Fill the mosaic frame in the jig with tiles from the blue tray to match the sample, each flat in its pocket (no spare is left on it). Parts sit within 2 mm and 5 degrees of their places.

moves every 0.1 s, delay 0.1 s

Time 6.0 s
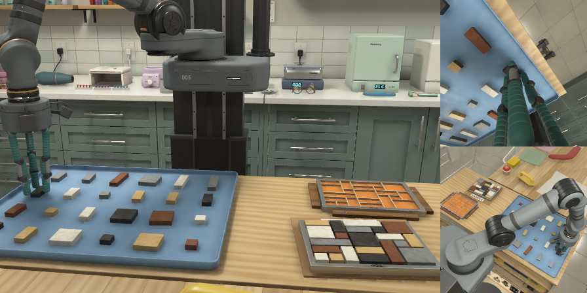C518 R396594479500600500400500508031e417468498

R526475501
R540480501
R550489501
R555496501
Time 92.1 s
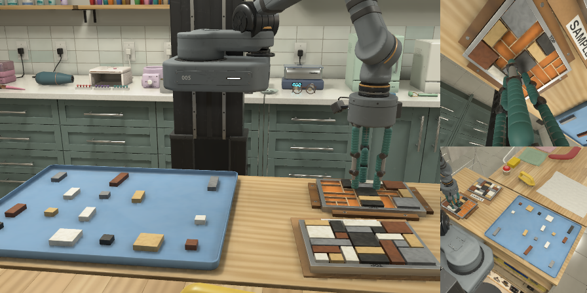C518 R584593482500600500488500401038e563473511

R500496500
R500489500
R492482500
R479478499500501500500
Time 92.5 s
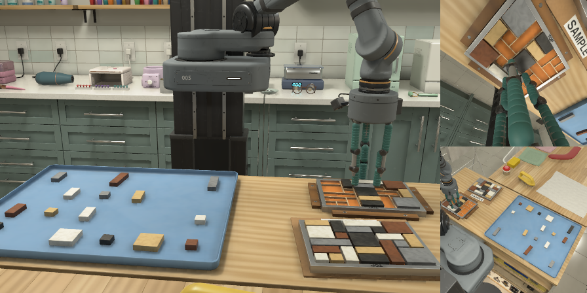C518 R584590482500600500488500401039e562471511

R464480498500502500500
R454488497
R447495497501502501500
R446499497501502501500
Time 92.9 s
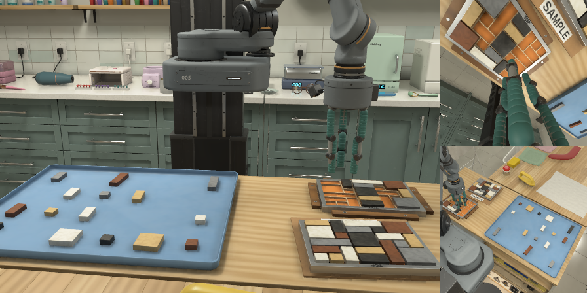C518 R567583481501600500486500401039e553462512

R446500498
R446500498500502501500
R445500498e467494493
R445500498501502501500e466496493
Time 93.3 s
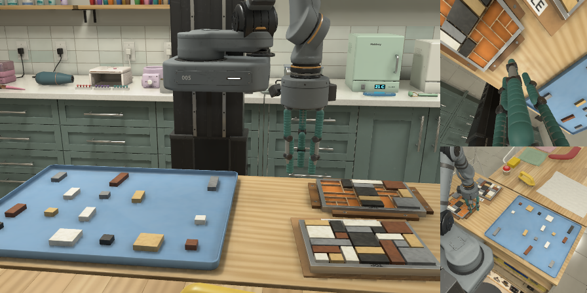C518 R544583480500600500483500401039e539457507

R446500497
R446500497500502501500
R445500497500502501500
R445500498
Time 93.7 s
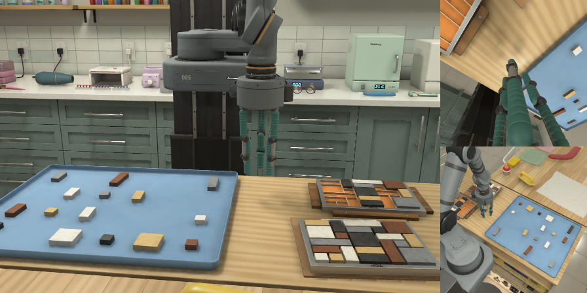C518 R520583478500600500481500402039e523456503

R445500498500502501500
R446500498
R446499498500502501500
R445500498e462503496
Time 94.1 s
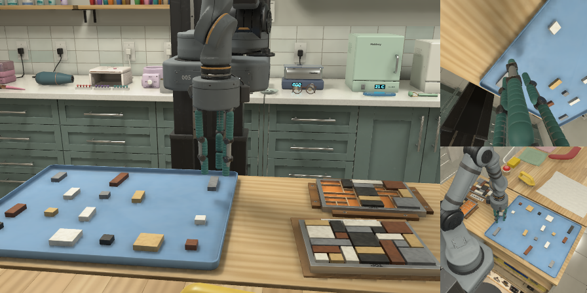C518 R497583477500600500479500402039e506455500

R445500497501502501500e464504497
R446500498e465504498
R445500498500502500500e463503500
R445500498500502500500
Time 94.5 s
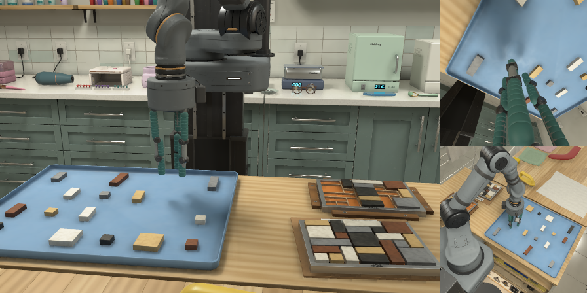C518 R473583476500600500476500403039e489456498

R446500498500502501500
R446501497
R450504498500502501500
R457508498
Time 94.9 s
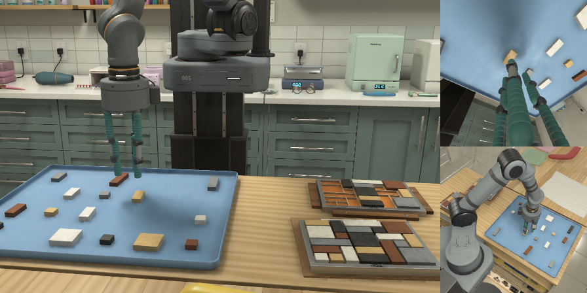C518 R450583475500600500474500403039e473459497

R467511498
R479513499499501500500
R490512499499502501500
R497508500500501501500
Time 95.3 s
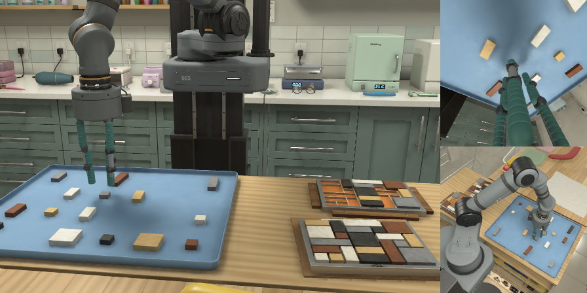C518 R437588474501600500472500404039e461464495

R500504500
hold
hold
hold
R501500500
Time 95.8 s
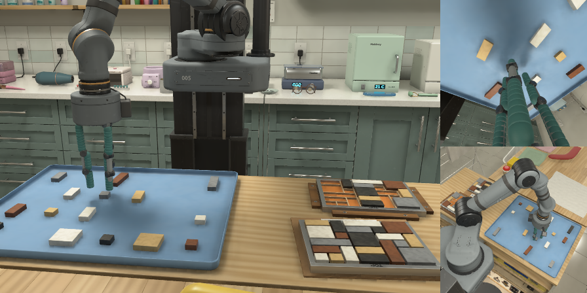C518 R437590474500600500472500404039e460466494

hold
hold
R501500500
hold
hold
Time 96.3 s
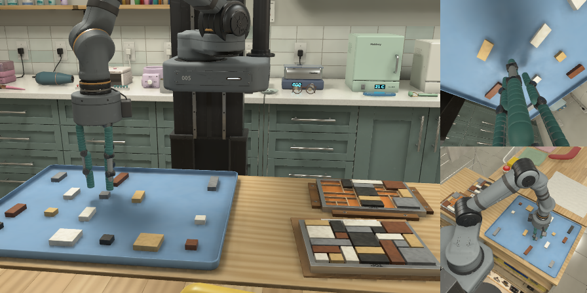C518 R437590474500600500472500404039e460466494

hold
R500505500
R500509500
R499510499
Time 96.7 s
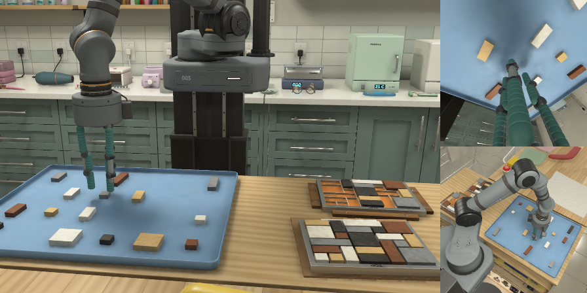C518 R437591474500600500472500404039e460466494

R499509499
R500507500
R500504500
R500502500
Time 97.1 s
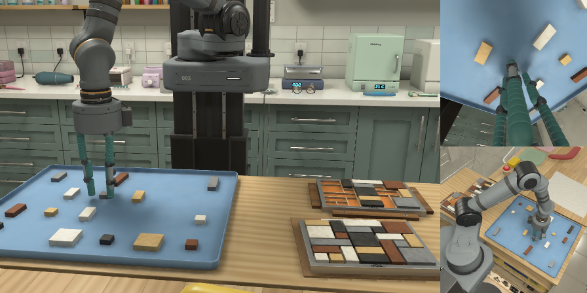C518 R437595474500600500472500404039e458469493

hold
hold
R500499500500500500461
hold
R500500500
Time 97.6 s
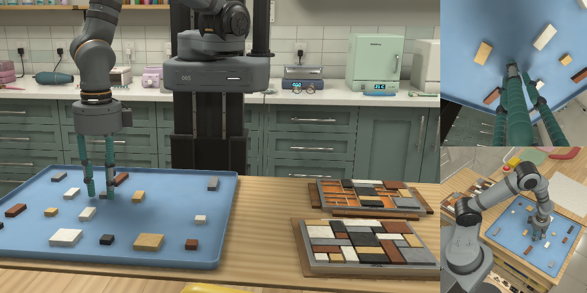C518 R437595474500600500472500404038e458469493

hold
hold
hold
hold
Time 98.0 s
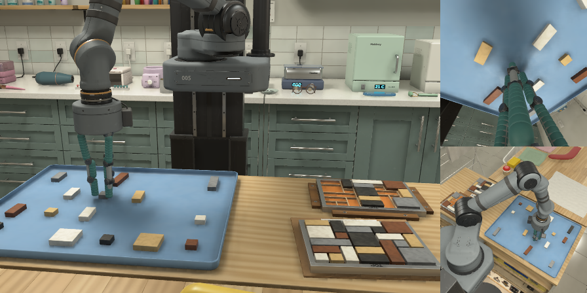C518 R437595474500600500472500404024e458469493

hold
hold
hold
R500492500
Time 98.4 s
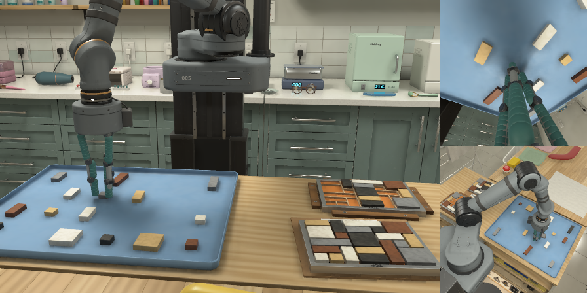C518 R437595474500600500472500404023e458469493

R502483500
R513476500
R526475500
R539481499500501500500
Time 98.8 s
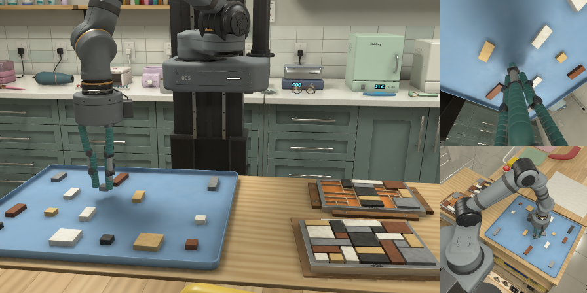C518 R439588474500600500472500404023e462464495

R549489498
R553496498e540492503
R554499497
R555500498
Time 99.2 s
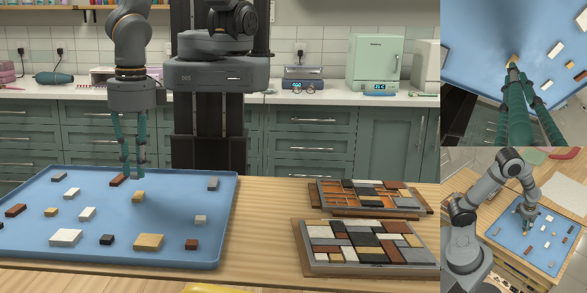C518 R458583473499600500471499404024e477458497

R554500498
R555500498
R555500498
R555500498
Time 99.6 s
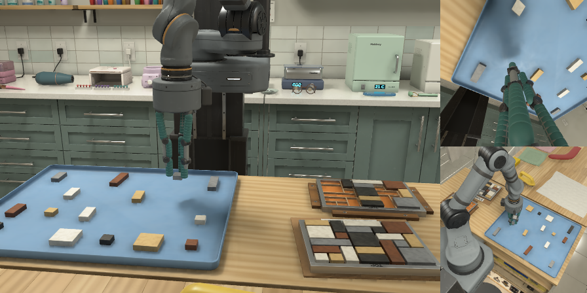C518 R482583472499600500471500404024e494456497

R554500498
R554500497
R554500497
R554501498500501499500
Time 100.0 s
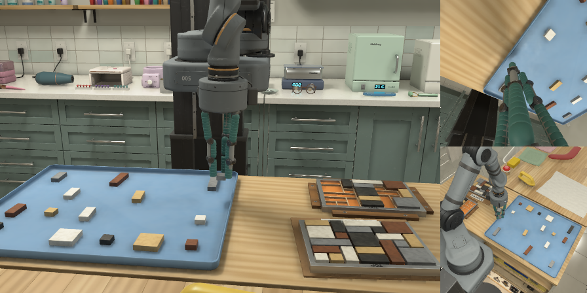C518 R506583472499600500471500404024e511456498

R555501498e537505509
R554500498
R554499498499500499500
R554500498
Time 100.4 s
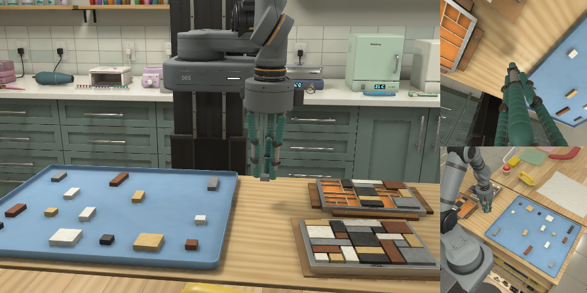C518 R529583471499600501470500405024e527459501

R554500498
R554500498
R555500498
R554500498
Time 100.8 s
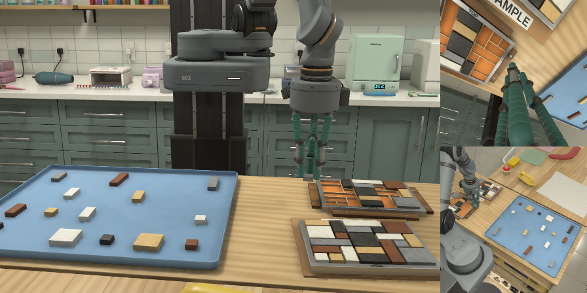C518 R553583470499600500470500405024e542462503

R554500497
R554501497
R553501498
R549503498499501499500
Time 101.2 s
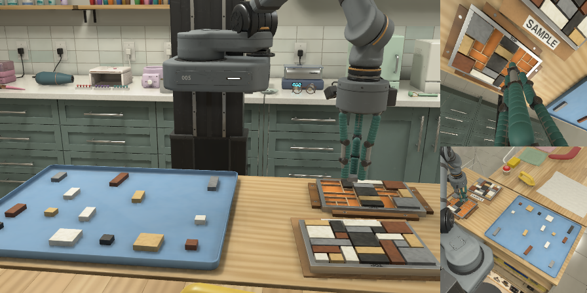C518 R579583470499600501470500405024e559469505

R543506498
R532509498
R522511498
R511511498
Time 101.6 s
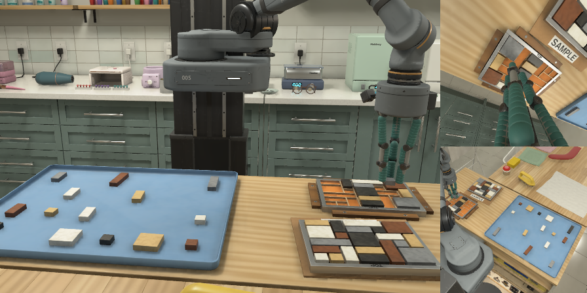C518 R595585470499600500469500405024e566476505

R504510499
R500507500500500499500e501507501
R500504500
R500502501
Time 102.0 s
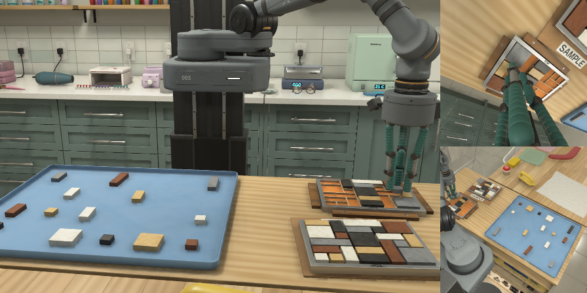C518 R598590469500600500469500405024e567481505

hold
hold
hold
hold
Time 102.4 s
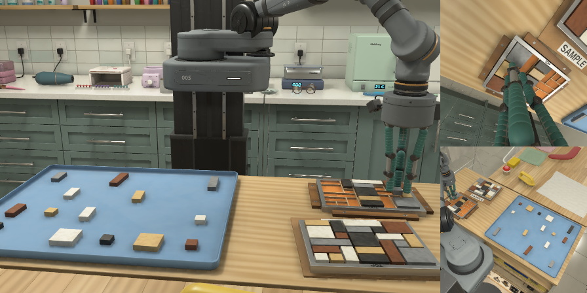C518 R598590469500600500469500405024e568481505

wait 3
R500502500
R500505500
R500506500
R500505500
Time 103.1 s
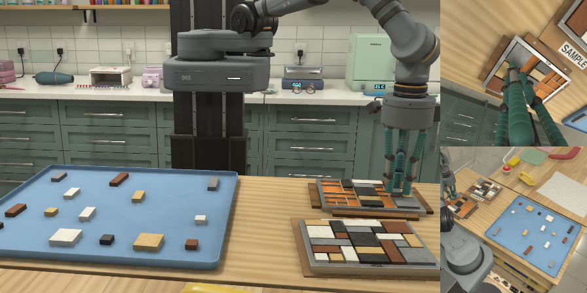C518 R598592469500600500469500405024e568482505

R500504500
R500504500
hold
hold
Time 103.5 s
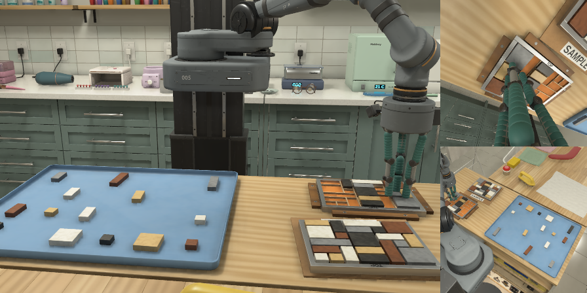C518 R598593469500600500469500405024e568483504

R500501500
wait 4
R500501500500500500510
R500501500500500500506
hold
hold
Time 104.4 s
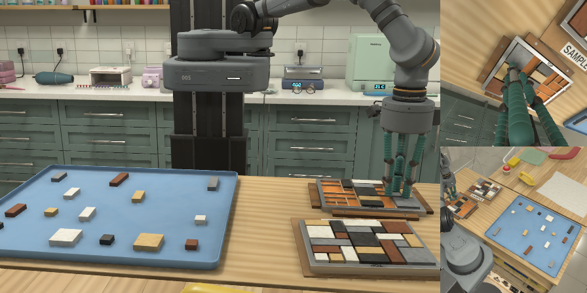C518 R598593469500600500469500405027e568483505

R500499499
R500492500
R497484499
R486479497
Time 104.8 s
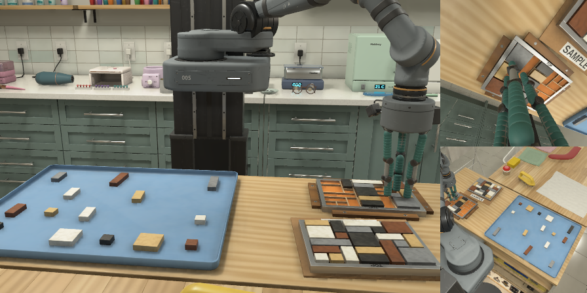C518 R598591469500600500469500405030e567480505

R472479494500500500508
R459484490
R451492488
R448497488501501501500
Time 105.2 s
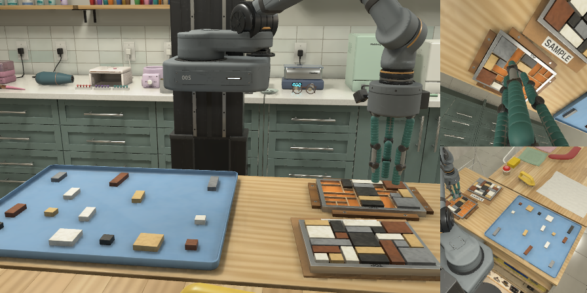C518 R587584467501600499469499405034e560473504

R449499489
R448500488
R449500488e471494490
R448500488e470495490
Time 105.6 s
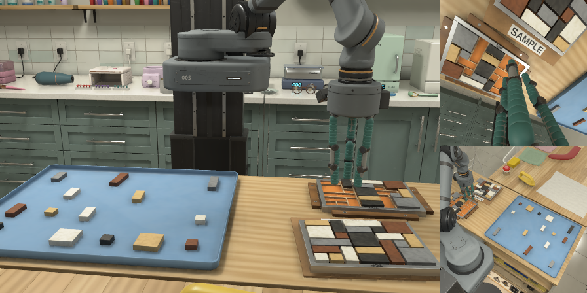C518 R565583461500600500468500405038e548467499

R449500489e470495488
R449500488e470497488
R448500488
R448500488
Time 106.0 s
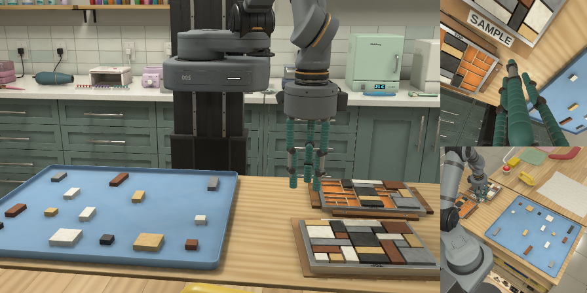C518 R543583456500600500468500405038e534465494

R448500488
R448500488
R448500488
R448501488
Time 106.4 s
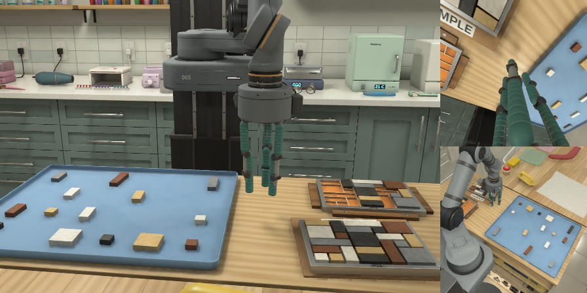C518 R517583450500600500468500405038e516464487

R450503489500501501500
R456506490
R464509492
R476513494
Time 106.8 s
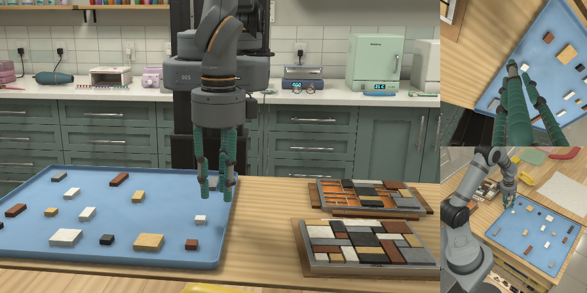C518 R497585445500600500468500405038e503467482

R487514496
R496510498e499511498
R499505500e501506501
hold
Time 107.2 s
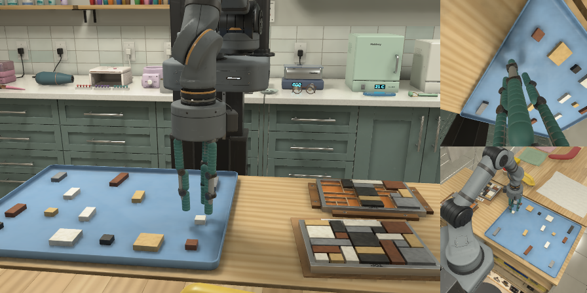C518 R492590443500600500468500405038e500470480

R500500500500500500500
hold
R500501500
hold
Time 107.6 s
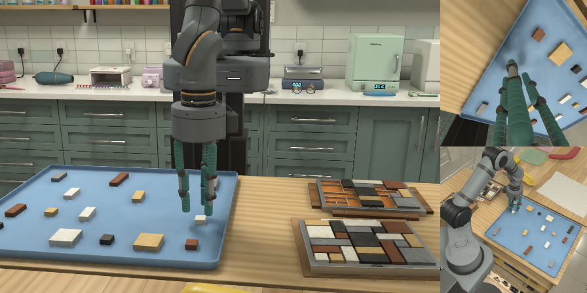C518 R492590444500600500468500405038e500471480

R500505500
R500509500
R500511500
R500509499
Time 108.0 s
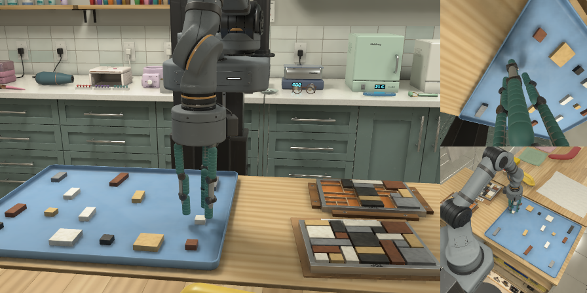C518 R492592444500600500468500405038e500472479

R500507500
R500504500
hold
hold
